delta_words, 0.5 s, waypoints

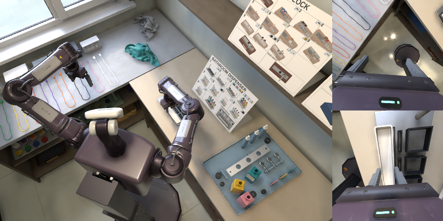R -56 1349 823, 0 100 1, 85 0 53, 39. L -542 1038 833, 0 100 0, 94 0 -35, 110. Base. Camera 2190, -5 86 52, 100 6 0

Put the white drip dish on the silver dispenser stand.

R right 1 near 1 tipaway 0 close 10 L right 0 tipaway 0 B500500500
